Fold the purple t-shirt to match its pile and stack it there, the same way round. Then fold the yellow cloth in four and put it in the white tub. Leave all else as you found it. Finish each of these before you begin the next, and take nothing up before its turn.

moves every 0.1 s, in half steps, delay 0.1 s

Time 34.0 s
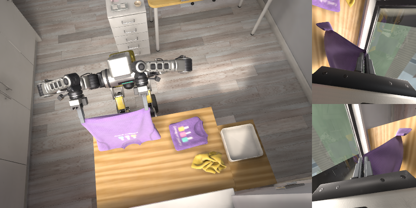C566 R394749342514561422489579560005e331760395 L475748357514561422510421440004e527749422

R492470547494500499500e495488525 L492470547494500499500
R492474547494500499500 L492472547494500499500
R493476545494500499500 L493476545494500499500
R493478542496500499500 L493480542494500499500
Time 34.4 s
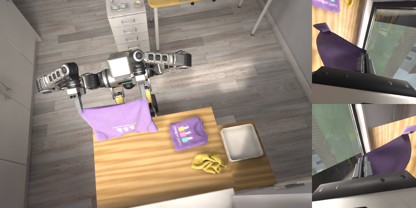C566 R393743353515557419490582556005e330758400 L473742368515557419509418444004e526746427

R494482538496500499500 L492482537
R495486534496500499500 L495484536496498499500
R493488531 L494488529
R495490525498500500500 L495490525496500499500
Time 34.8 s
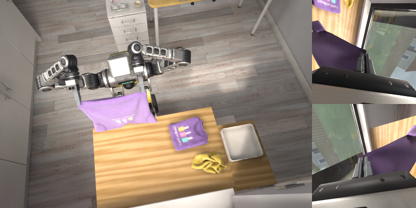C566 R391739361515555418491584554005e329757402 L471739376516554418509416446004e525744430

R498492520 L496492520
R499494516498500500500 L499494516
R498496510 L500496510
L499498504498500500500
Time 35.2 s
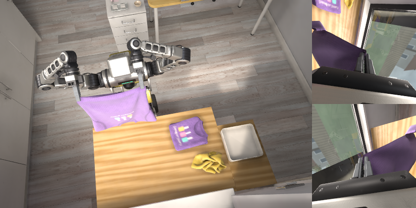C566 R391738364515554417491584553005e329756404 L471737379515554417509416447004e525743432

hold
hold
hold
hold
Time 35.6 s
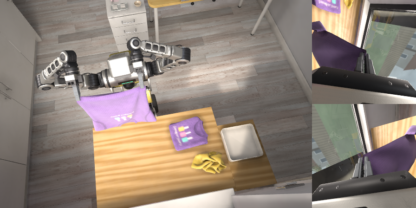C566 R391738364515554417491584553005e329756404 L471737379515553417509415448004e525743432

hold
hold
hold
hold
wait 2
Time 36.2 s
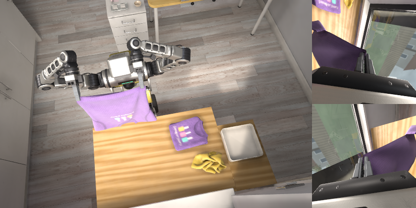C566 R391738364515554417491584553005e329756404 L471737379515553417509415448004e525743432

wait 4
R499498506 L499498506
R499494514 L499496514
R497490524 L497492522e499492516
R496490530 L496490528e498492520
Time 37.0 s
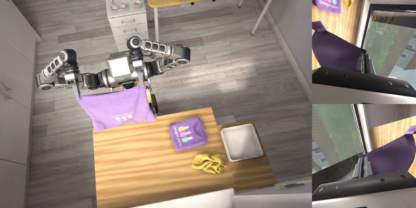C566 R390736367515554417491584553005e329756405 L470736383515553417509415448004e525742434

R495490532498500500500 L495490532
R495490532 L496490530
R495490532 L496490530500500502500
R495490532e505492503 L496490530
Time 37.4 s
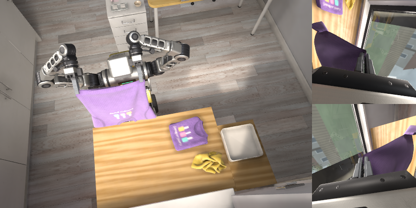C566 R389735374515553417491585552005e329754407 L469734388515553417509415448004e524741437

R495488532 L496490530
R496490530 L496490530
R496494522e499494516 L497492524
R500498510e497498514 L499494516
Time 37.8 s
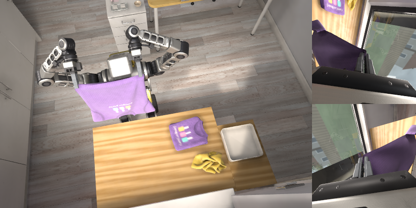C566 R388732380515553417491585552005e330753409 L468732395515553417510415448004e523739440

L499498506
R500500500 L500500502
hold
hold
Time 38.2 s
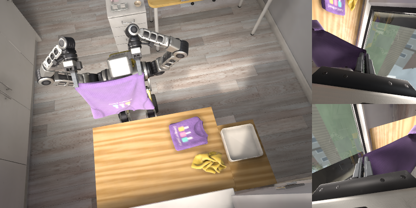C566 R388732380515553417491585552005e330753410 L468732396515553417510415448004e522739440

hold
hold
hold
hold
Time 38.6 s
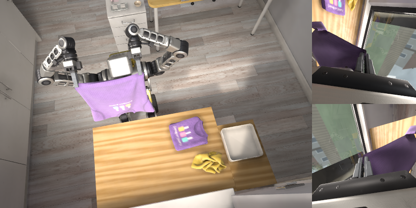C566 R388732380515553417491585552005e330753410 L468732396515553417510415448004e522739440

hold
hold
hold
hold
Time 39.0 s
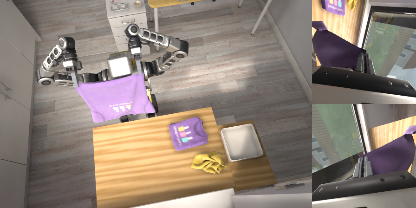C566 R388732380515553417491585552005e330753410 L468732396515553417510415448004e522739440

hold
hold
hold
hold
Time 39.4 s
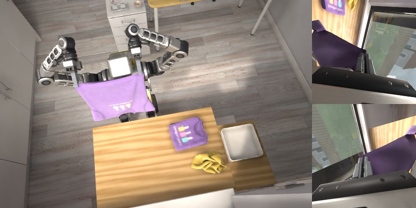C566 R388732380515553417491585552005e330753410 L468732396515553417510415448004e522739440

hold
hold
hold
hold
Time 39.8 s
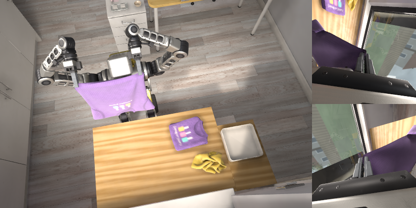C566 R388732380515553417491585552005e330753410 L468732396515553417510415448004e522739440

hold
hold
hold
hold
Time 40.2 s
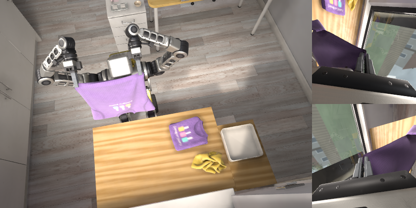C566 R388732380515553417491585552005e330753410 L468732396515553417510415448004e522739440

hold
hold
hold
hold
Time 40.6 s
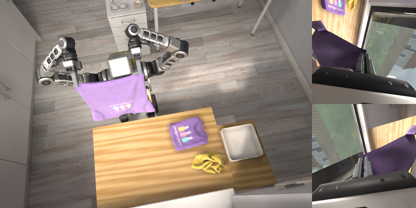C566 R388732380515553417491585552005e330753410 L468732396515553417510415448004e522739440

hold
hold
hold
hold
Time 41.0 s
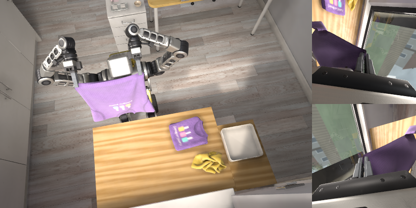C566 R388732380515553417491585552005e330753410 L468732396515553417510415448004e522739440

hold
hold
hold
hold
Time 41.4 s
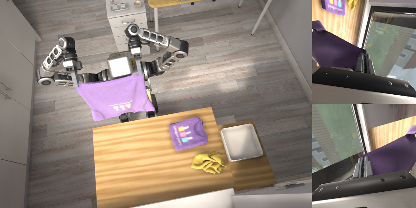C566 R388732380515553417491585552005e330753410 L468732396515553417510415448004e522739440

hold
hold
hold
hold
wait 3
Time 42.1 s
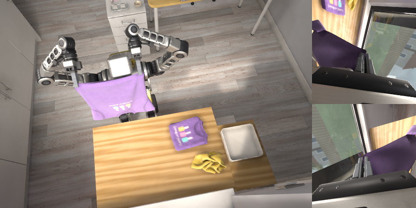C566 R388732380515553417491585552005e330753410 L468732396515553417510415448004e522739440

hold
hold
hold
hold
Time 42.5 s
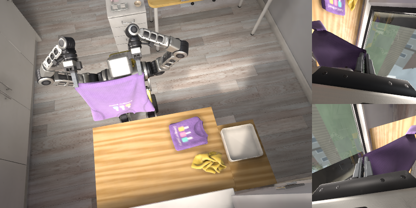C566 R388732380515553417491585552005e330753410 L468732396515553417510415448004e522739440

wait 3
R500506498 L500506498
R500512498498500502500 L501512496
R499520496 L501520494
R499524494 L502522492
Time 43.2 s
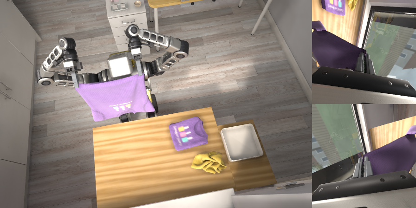C566 R388734380515552416490585552005e329754409 L468734395515553417510415448004e523740439

R502528490e491516484 L501516494
R502528490e492518478 L501508496
R499518494e495512485
R500506498
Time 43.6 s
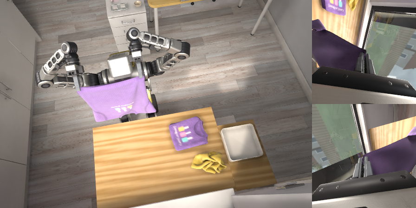C566 R388740378515552416490585551005e327757406 L469737394515553417510415448004e524741439

R500500500
hold
hold
L500498502498500500500
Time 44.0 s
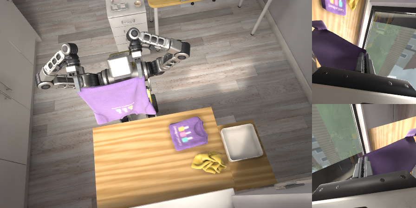C566 R388740378515552416490585552005e327757406 L469737394515553417510415448004e524741439

hold
L500500500
hold
hold
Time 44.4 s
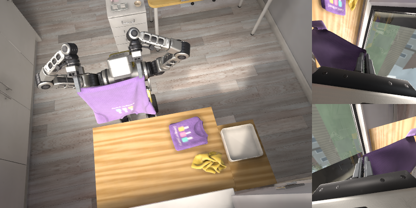C566 R388740378515553416490585552005e327757406 L468737394515553416510415448004e525741439

hold
hold
hold
hold
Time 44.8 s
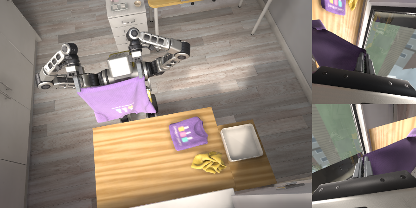C566 R388740378515553416490585552005e327757406 L469737394515553416510415448004e525741439

hold
hold
hold
hold
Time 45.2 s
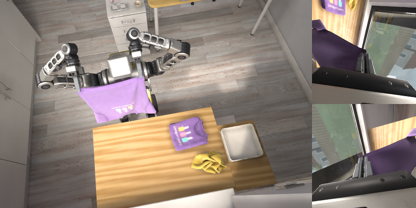C566 R388740378515553416490585552005e327757406 L469737394515553416510415448004e525741439

hold
hold
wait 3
R501498496 L501496494
R502498490 L500494488
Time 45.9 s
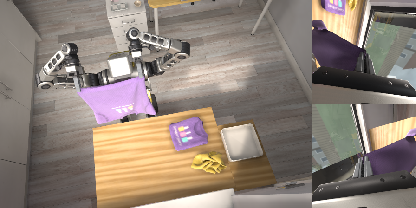C566 R388740378515552416490585552005e327757406 L469737394515553416510415448004e524741439

R503498484 L502492480
R504498480 L503492476
R504498478500498500500 L505494475
R503498476 L506496471
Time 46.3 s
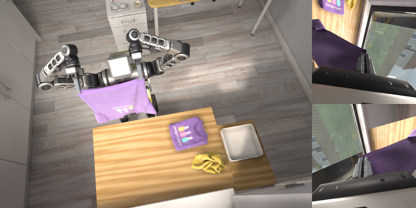C566 R389740373515553416490585552005e328757404 L469735389515553416510415448004e524741436

R504502472502500498500 L505502468
R504506470 L505510468500500500500
R506518473502500500500 L506530471502500500500
R506530473504500501500 L506546473504500501500
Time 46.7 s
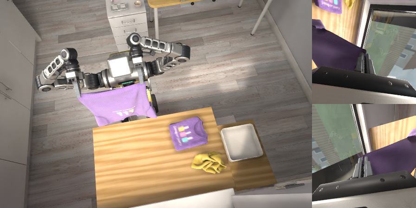C566 R390741368516554417491584553005e328759402 L470737383515553417510415447004e526743433

R506534471504500501500 L504554470
R505536468504500501500 L505554468504500501500e517516487
R505538466506500501500 L507548467506500501500
R505536464506500501500 L507540465506500501500
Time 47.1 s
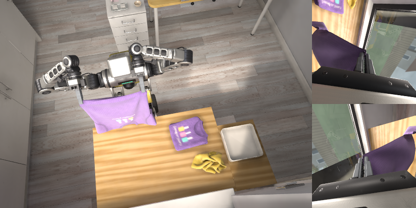C566 R392750360515557419490582556005e327762398 L472750375515557419510417444004e529747430

R506536460506500501500 L507538458506500501500
R507538458506500501500 L507536457506500501500
R507538457506500501500 L507536457506500501500
R507538457508500502500e498512489 L509536457506500501500
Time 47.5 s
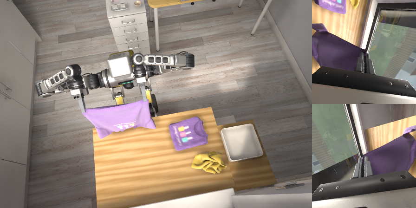C566 R393757352514560422489580559005e326766394 L473757367514560421511420441004e531751424

R509538457506500501500 L509536457506500501500
R509536459506500501500 L507534458506500501500
R507536458506500501500 L507536458506500499500
R507538458506500499500 L507536458506500499500
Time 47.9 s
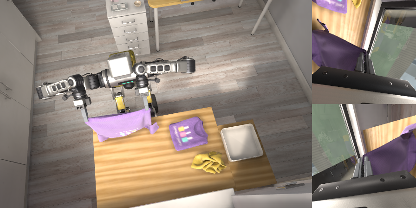C566 R395765343514565425488576564005e327768391 L475765357514564424512423437004e532755419

R507538458504500499500 L507536458504500501500
R506536460504500501500 L507536458504500501500
R508536461504500501500 L508536461504500501500
R509536459504500501500 L506536460506500501500
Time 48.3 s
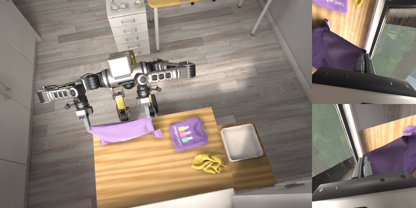C566 R396773334513568427488574566005e328771388 L477773348514567427512426434004e532759414

R507536458506500501500 L507536458506500501500
R506536460506500501500 L507536458504500501500
R506536460504500501500e506506489 L509536459504500501500
R506538460504500501500 L506536460504500501500e499514485
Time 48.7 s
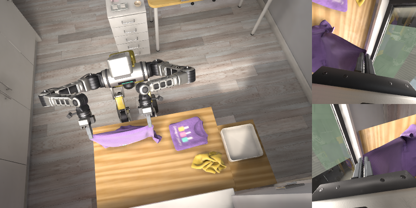C566 R398783324513571431487571570005e329773384 L479782338513570430513429431004e532763410

R507536458504500501500 L507538458504500501500e497514485
R509536459504498501500 L506536460504500501500
R508538461504500501500 L508536461504500501500
R506536460504500501500 L508536461504500501500
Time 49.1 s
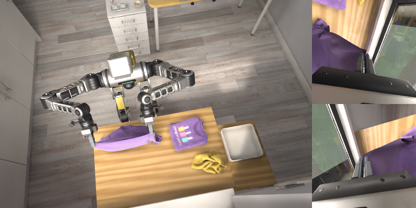C566 R400791315512573433487568572005e332775381 L480790329513572432513431429004e531767406

R506534462 L506534462504500501500
R505532466502500500500 L505532464504500501500
R506528471504500501500 L507528469
R506526471 L506526471502500500500
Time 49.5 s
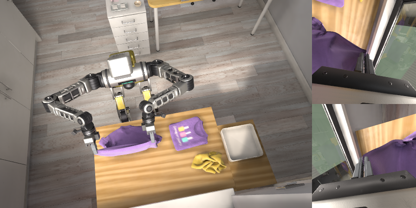C566 R401797308512575435486566573005e335777377 L482797322513574434513433427004e530771402

R505524475502500500500 L503522474
R503520478 L503520478502500500500
R502516482502500498500 L504516482
R503514484 L503514484502500500500
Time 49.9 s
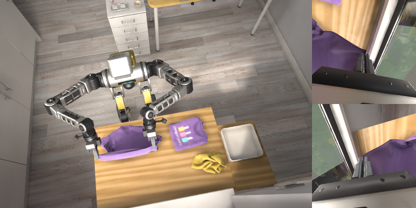C566 R402802303512576436486565575005e337779374 L482801317512575435514434426004e529773400

R502512488 L502512488
R502510490 L502510490502500500500
hold
hold
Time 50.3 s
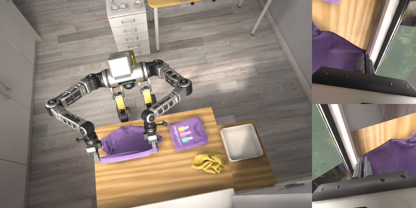C566 R403805300512576437486565575005e338779373 L483804314512576436514435425004e528774398

hold
hold
R500500500502500500500
hold
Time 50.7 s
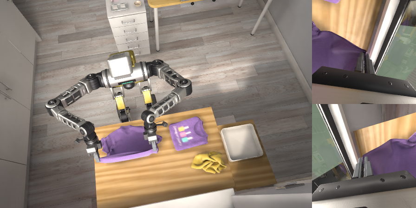C566 R403805300512576437486565575005e338779373 L483804314512576436514435425004e528774398

hold
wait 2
R500500502 L500500502
R499500504 L499500504 B502500500
R498498508 L500500508 B504500499
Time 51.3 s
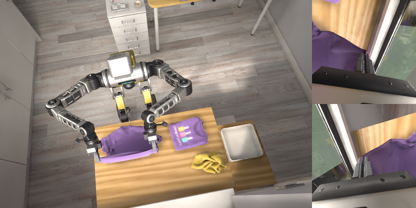C566 R403804300512577437486564576005e338779373 L483804314512576436514435425004e528774398

R498500510 L498500512 B506500499
R499500514 L497500516 B507500499
R498500518 L498500518 B509500498
R498500522 L499500522 B510500498
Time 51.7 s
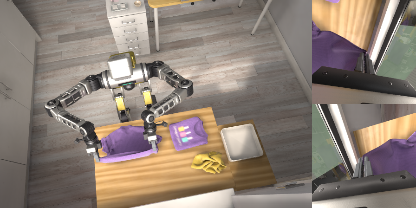C566 R403804300512577437486564576005e336780372 L483804314512576436513435425004e530774396

R497500524 L499500524 B512500498
R499500526e489494512 L498500528 B513500498
R501500527500498500500 L498502530 B514500497
R498500528 L498500532502498500500 B515500497
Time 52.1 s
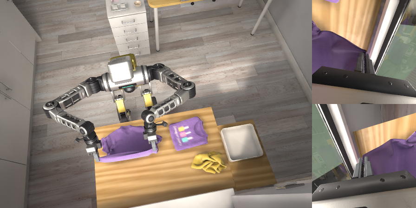C566 R402804301512577437487564575005e334779369 L483804315511576436513435425004e534773392

R498500530 L498500532 B516500497
R500500531 L500500533500498500500 B516500497
R500500531500498500500 L499500535 B516500497
R500500531 L500500535 B516500497
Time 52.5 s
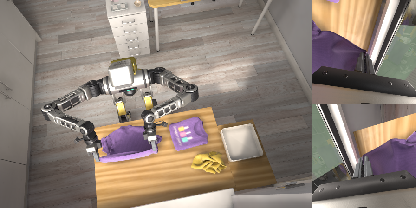C566 R402804301512576437487564575005e332780366 L482804315512576436513435425004e537772387

R499500528 L500500533e510490514 B516500497
R499500528 L500500533502498500500 B515500497
R501500527502498500500 L499500530 B514500497
R502500525 L499500528500498500500 B513500498
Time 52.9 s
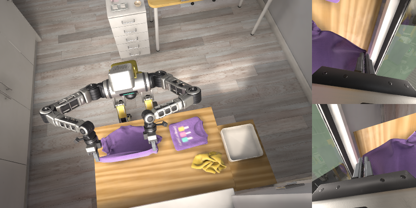C566 R402804301512577437487564576005e331780362 L482804315511576436513435425004e540771383

R500500522 L502500525 B512500498
R500500520 L500500522 B510500498
R501500516 L500500520 B509500498
R502500514500498502500 L501500516500498500500 B508500499
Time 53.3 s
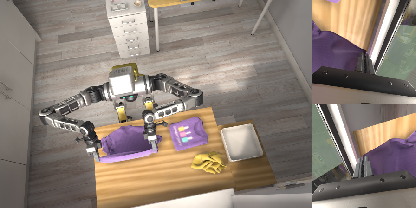C566 R402804301512577437487564576005e330780359 L483804315511576436513435425004e542770379

R500500510 L500500512 B506500499
R501500506 L501500508 B504500499
R501500504 L501500506
R504500501 L502500502
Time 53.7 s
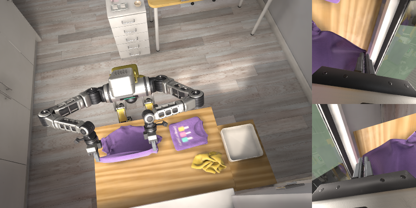C566 R403804301511577437486564576005e330780358 L483804315512576436514435425004e543770378

R502500500
hold
hold
R500500500
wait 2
R501504494 L501504496
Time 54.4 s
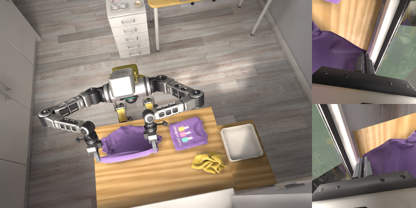C566 R403804301511577437486564576005e331780358 L483804315512576436514435425004e543770378

R502510488 L502510488502500500500
R503516482502500500500 L503516480
R504520476504500501500 L504520476502500500500
R505524470504500501500 L505526470504500501500
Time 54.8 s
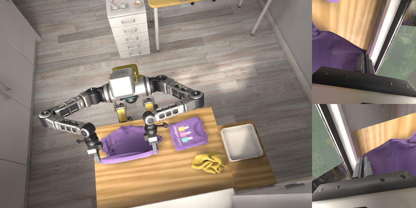C566 R404808297511578438486563577005e332780356 L484807311512577437514436425004e542772376

R506530465 L506532466504500501500
R507534461504500501500 L506536463504500501500
R505536458 L507538459506500501500
R505538458504500501500 L507538459506500501500
